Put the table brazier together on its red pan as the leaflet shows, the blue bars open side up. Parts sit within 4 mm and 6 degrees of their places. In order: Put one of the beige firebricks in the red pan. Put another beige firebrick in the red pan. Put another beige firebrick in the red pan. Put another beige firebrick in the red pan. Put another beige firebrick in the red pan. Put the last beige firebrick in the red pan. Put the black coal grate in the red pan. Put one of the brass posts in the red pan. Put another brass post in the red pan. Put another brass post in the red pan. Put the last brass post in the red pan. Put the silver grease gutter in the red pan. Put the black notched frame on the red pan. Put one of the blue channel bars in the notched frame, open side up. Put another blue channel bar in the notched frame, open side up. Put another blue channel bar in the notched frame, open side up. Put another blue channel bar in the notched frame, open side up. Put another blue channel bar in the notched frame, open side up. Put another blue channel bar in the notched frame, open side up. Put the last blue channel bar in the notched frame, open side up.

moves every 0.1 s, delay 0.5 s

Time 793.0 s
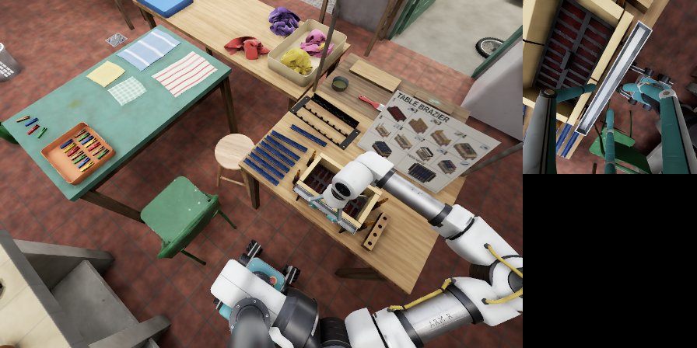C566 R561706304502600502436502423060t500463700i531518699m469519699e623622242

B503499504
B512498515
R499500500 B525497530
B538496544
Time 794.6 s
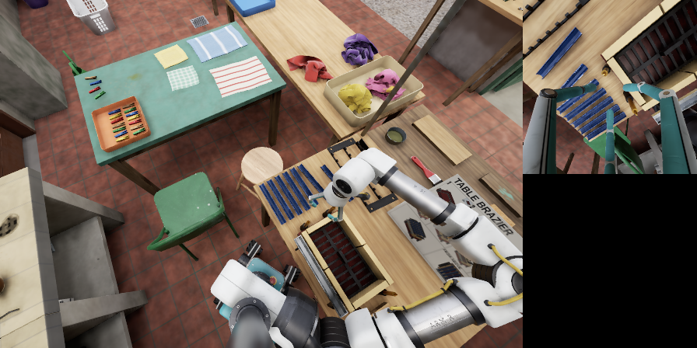C566 R559704304502600501436502423060t500463700i531518699m469519699e621620242

hold
hold
hold
R500498500500499500500i501501500m499500500
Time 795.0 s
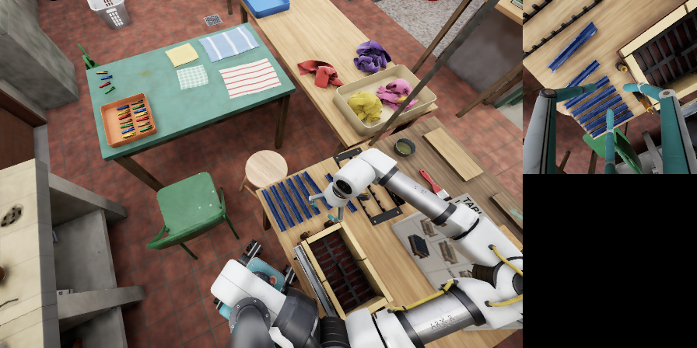C566 R560704304502600502436502423060t500463700i531518699m469519699e622621242

R507495505500491500500t500494500i506503500m494503500
R517492512500482500500t500488500i511506500m490506500
R529493520500471500500t500484500i514508500m486508500
R538497526500462500500t500484500i515509500m485508500
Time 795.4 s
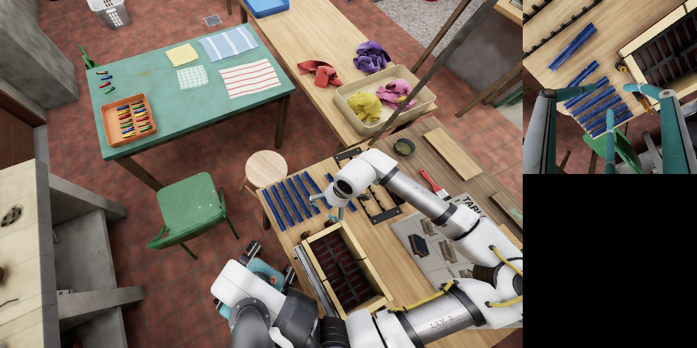C566 R561704304502600501436502423060t500463700i531518699m469519699e623621242

R544501529500456500500t500484500i515509500m485508500
R546505530500453500500t500484500i515509500m485508500e507518497
R547506531500452499500t500483500i515508500m485509500
R547508531500452499500t500487500i511506500m489507500
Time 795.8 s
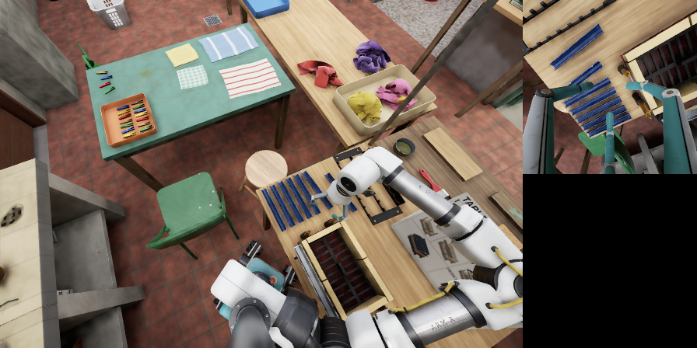C566 R565703307501600502450502414084t500451700i542524699m458524699e624623241

R547509531500452499500
R547511531500452499500
R547512531500452499500
R547513531500452499500m499500500
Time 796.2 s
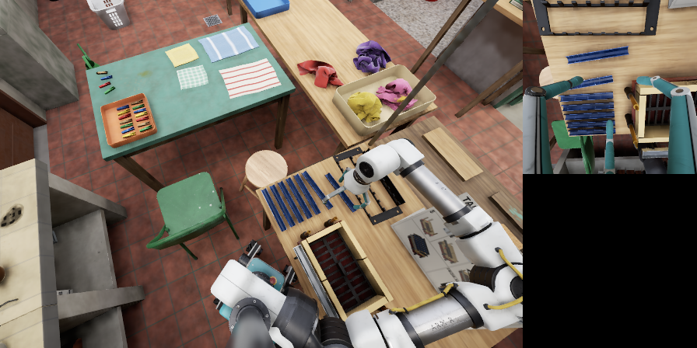C566 R580704317500600501497501400129t500429700i561536700m438535700e626628240

R546514531500452500500
R546514532501452500500e494513519
R547516531501452499500e492513522
R547517531501451499500
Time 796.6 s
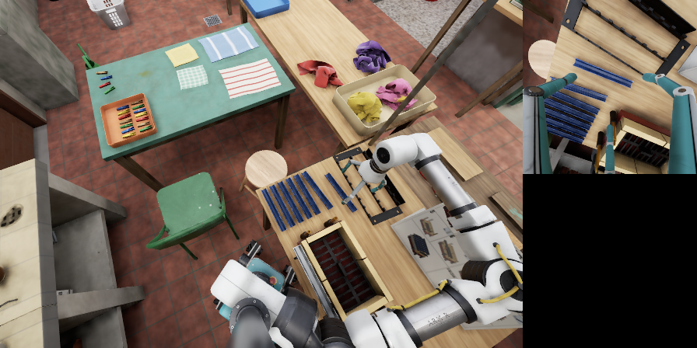C566 R595707327499600501548501412143t500422700i567539700m433539700e626634243

R546518531501451499500
R546521531501452499500
R544523530501454499500
R541525527501457498500
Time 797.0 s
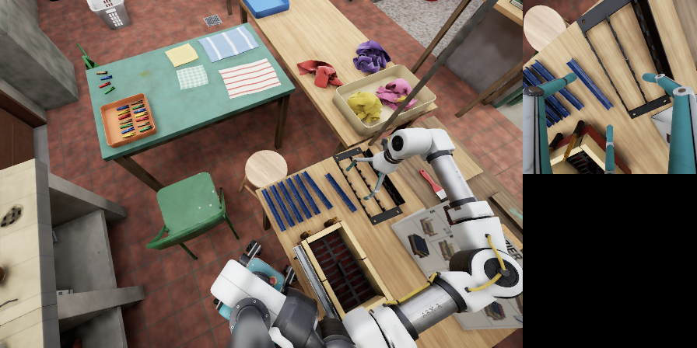C566 R611712337498600500586501449143t500422700i567539700m432539700e624639249

R533526522501464498500
R524524516501474498500
R514517509500484499500
hold
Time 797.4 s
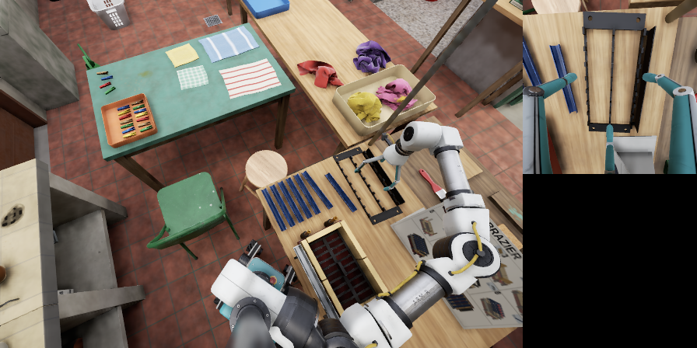C566 R626720348498600500600502500143t500422700i567539700m432539700e620645258

R501502501
hold
hold
hold
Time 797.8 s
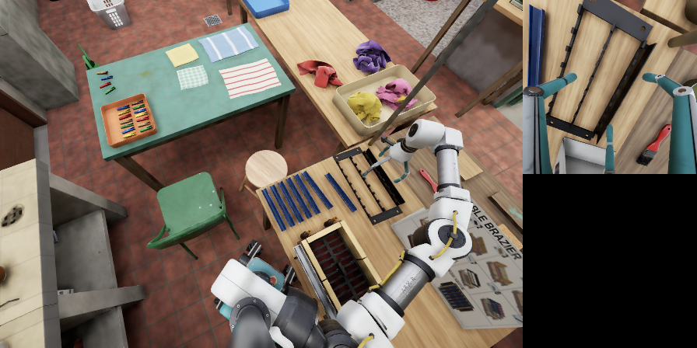C566 R636728353499600499595501533143t500422700i567539700m432539700e614651266

R498507499501500499500
R498515498
R498523498
R498526499
R498525500
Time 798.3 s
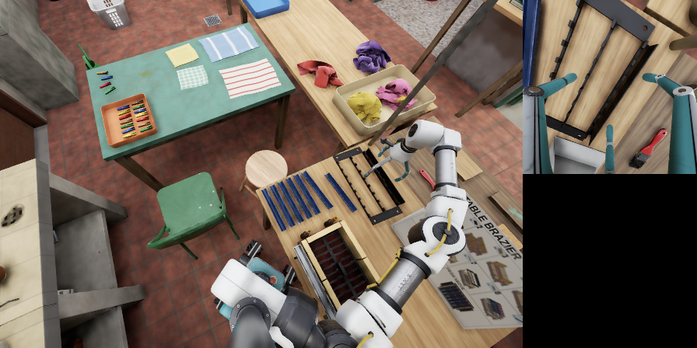C566 R637729354500600499594501535143t500422700i567539700m432539700e614652267

R498521499
R498514499
hold
hold
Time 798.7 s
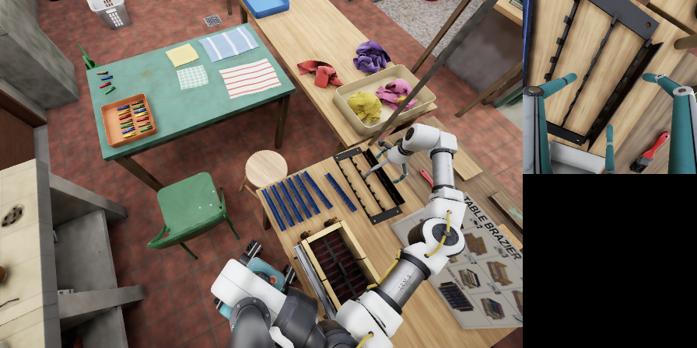C566 R637735354500600500594500535143t500422700i567539700m432539700e614655267

hold
hold
hold
hold
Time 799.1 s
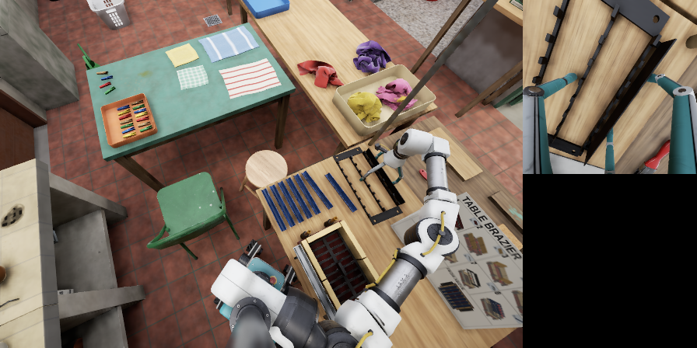C566 R637741354500600500594500535143t500422700i567539700m432539700e614658267

R498498498
hold
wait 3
Rt500505500i496498500m505497500
Rt500510500i491495500m510495500
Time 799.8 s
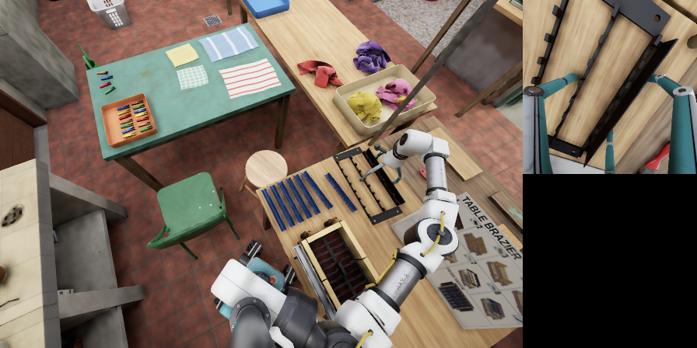C566 R637741354500600500594500535143t500422700i567539700m432539700e614658267

Rt500511500i490494500m510494500
Rt500511500i490494500m498500500
Rt500506500i492494501m508494501
Rt500522500i472482500m531481500
Rt500538498i453469495m552469494
Rt500546495i452466491m548466491
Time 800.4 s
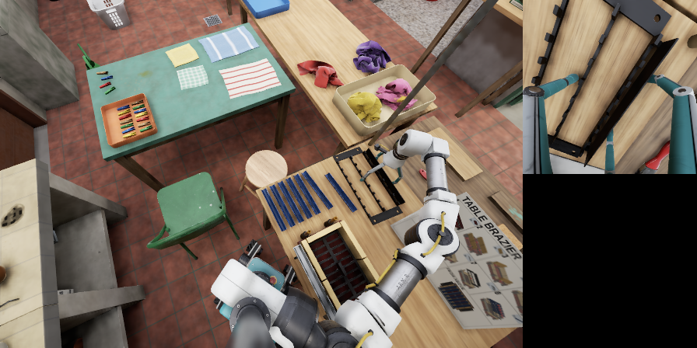C566 R637741354500600500594500535130t500429700i562537699m438537699e614658267

Rt500557491i462462489m536462489
Rt500552493i466465488m534465488
Ri469465489m533465488
Ri470465489m530465489
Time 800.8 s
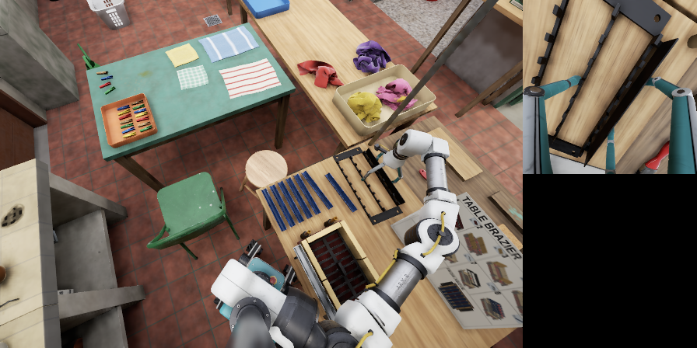C566 R637741354500600500594499535112t500432699i549535700m452535700e614657267

R498492499i476464491m522464491
R498482499
R498467499i477463490m522463490
R498448499i478462490m521462490
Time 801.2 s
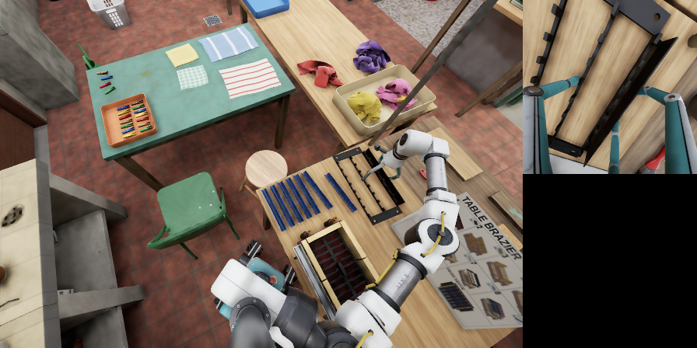C566 R636741354500600500594500535091t500432699i529533699m473533698e614658267

R497435499
R497427499i481462491m521462490
R497425499
R497425499i482462492m520463490
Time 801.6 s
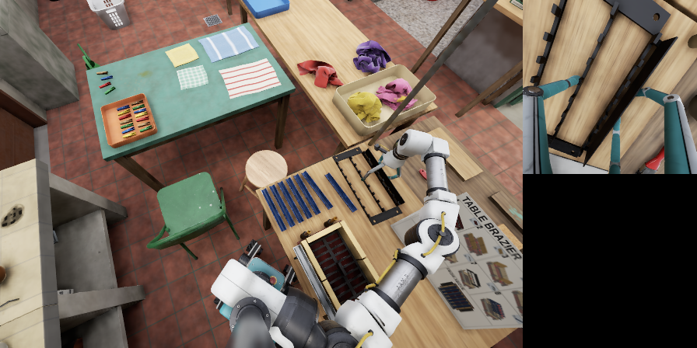C566 R636740353500600500594500535090t500431699i528533698m473533698e614656265

R497431498
R497439498i484462492m519463491
R497453498
R498470498
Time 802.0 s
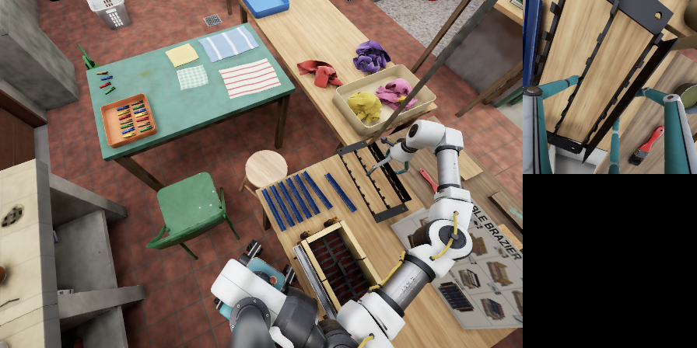C566 R636721354501600501594499535089t500430699i527532698m473531699e615646265

Ri485462492m517463491
hold
Ri486462493m515463492
hold
